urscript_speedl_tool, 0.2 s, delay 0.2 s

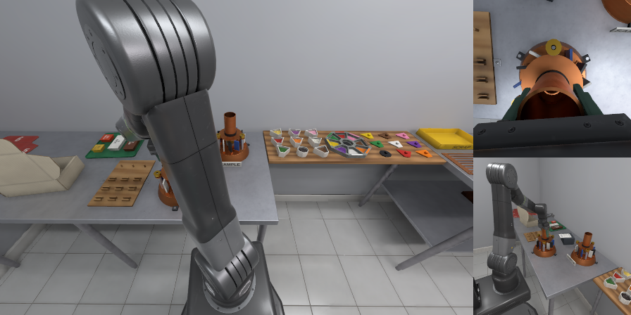R -254 476 502, -2 99 17, 99 0 12, 67. Base. Head -6 42. Camera 646, 0 67 74, 100 0 0

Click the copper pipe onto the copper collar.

speedl(in_tool([0.000, 0.001, 0.018, 0.01, -0.39, 0.00]), a=5)
rq_move(101)
set_base([0.000, 0.000, 0.00])
set_head([0.00, 0.00])
